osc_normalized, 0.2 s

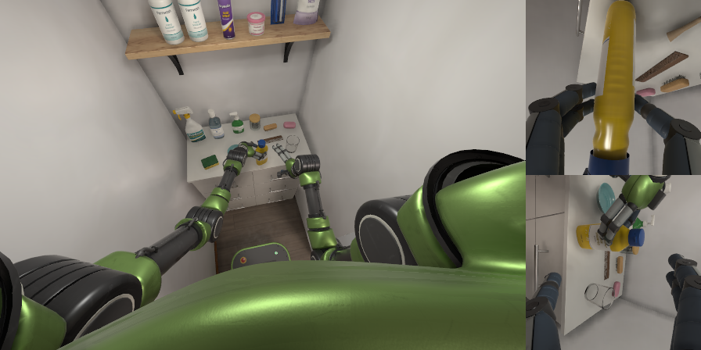R 532 -187 218, 80 29 -53, 50 18 85, 126, tips 0 -75 146, 12 74 147, -12 74 147. L 665 -116 127, 24 -71 -67, 95 32 0, 37, tips 0 29 145, 12 -26 147, -12 -26 147. Camera 96 -13 962, 44 -9 -89, -20 -98 0

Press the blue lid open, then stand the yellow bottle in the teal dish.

[0.093, 0.045, -0.047, 0.051, -0.142, -0.014, -1.00, 0.000, 0.000, 0.000, 0.000, 0.000, 0.000, 0.000, 0.000, 0.000, 0.001, 0.000, 0.133, 0.000, 0.000, 0.000, 0.65, 0.000, -0.006, -0.002, 0.000, 0.011, -0.004, 0.000, 0.010, -0.004]
